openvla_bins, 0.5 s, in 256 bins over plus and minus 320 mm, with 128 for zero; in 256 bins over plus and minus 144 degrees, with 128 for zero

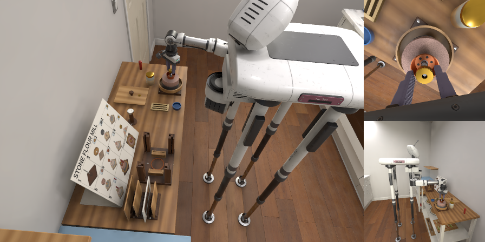R -69 -321 1456, -5 64 77, -69 -58 44, 36. Base. Camera 1073, 5 -63 -77

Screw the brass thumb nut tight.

128 128 128 131 92 85 84 128 128 128
